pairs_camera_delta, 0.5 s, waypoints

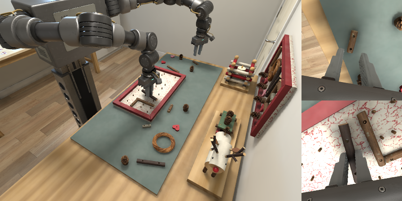R -8 -37 885, 0 74 67, -71 47 -53, 14. L 332 -337 1162, 0 74 67, -87 32 -36, 29. Base. Camera 630, 0 -74 -68

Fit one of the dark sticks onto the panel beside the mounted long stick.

R: position x=+0 y=+5 z=+4 rotation rx=+0.5 ry=+0.3 rz=-0.3 grip=-14 | L: position x=+0 y=+0 z=+0 | base forward=+0 left=+0 turn_left=+0.0
